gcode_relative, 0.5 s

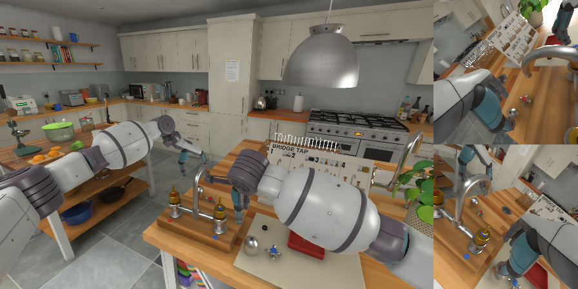R 674 164 165, 0 0 -100, 99 16 0, 54, tips 21 21 153, 30 96 155, 6 95 155. L 836 440 172, 0 1 -100, -72 70 0, 54, tips 22 -20 153, 30 -95 155, 6 -95 155. Base. Head 23 22. Camera 167 36 618, 85 36 -38, 39 -92 0

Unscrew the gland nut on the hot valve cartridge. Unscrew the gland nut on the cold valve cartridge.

T1 G91 G1 X7.3 Y62.6 Z37.5 A0.3 B0.2 C-10.3 S50.2
T1 M100 (thumb) -0.1 1.4 -0.4
T1 M100 (index) -0.1 -2.8 -0.1
T1 M100 (middle) 0.0 -1.5 -0.5
T2 G91 G1 X-108.1 Y1.7 Z52.2 A0.0 B0.4 C4.0 S49.8
T2 M100 (thumb) 0.1 -0.7 0.0
T2 M100 (index) 0.0 0.1 -0.7
T2 M100 (middle) 0.2 1.6 0.0
